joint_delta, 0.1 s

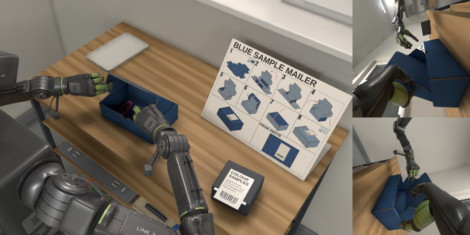R joints 46 70 -50 127 97 -27 -64, 453 -144 131, 65 34 -68, -10 92 37, 70, tips 15 4 124, 23 89 125, 6 89 125, -10 40 66, -21 39 59. L joints 20 51 -35 126 38 -12 -46, 499 89 127, 93 -23 -29, 11 92 -38, 0, tips 13 -42 119, 24 -49 125, 7 -55 128, -10 -43 55, -22 -42 50. Torso joints 332. Base. Camera -131 -680 999, 54 41 -73, 60 -80 0

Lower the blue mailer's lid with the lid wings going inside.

R471563567470656464391499t500500500i500500500m500500500r499500500l501501500 L499499501500499501500500t511469481i493519491m497525484r499499500l500500500 B500500500
